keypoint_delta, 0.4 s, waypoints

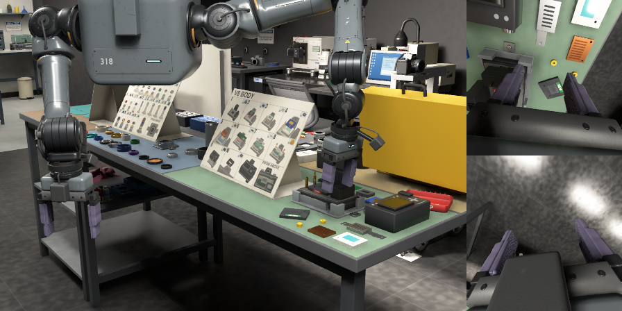R -351 437 1053, 0 100 0, -99 0 15, 94. L 252 408 1253, -7 99 10, -79 1 -61, 63. Base. Camera 1393, 0 26 97, 100 2 0

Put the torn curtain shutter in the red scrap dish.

R500500500500500500500500500 L501490616477492528476493529 B500500500
